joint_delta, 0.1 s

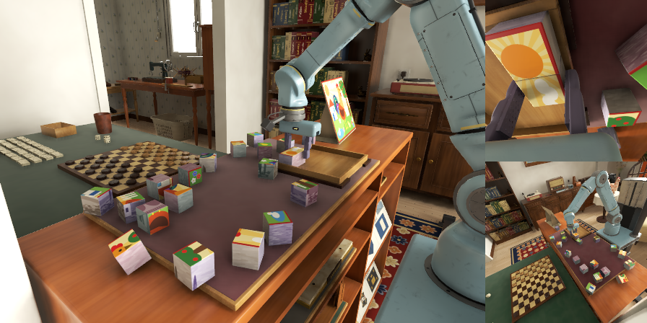R joints 15 24 7 110 -18 55 68, 514 -74 51, 0 1 -100, 100 2 0, 46. Torso joints 347. Base. Camera 123 633 309, 58 -74 -34, -78 -62 0

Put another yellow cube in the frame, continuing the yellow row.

R500497500494498511496500
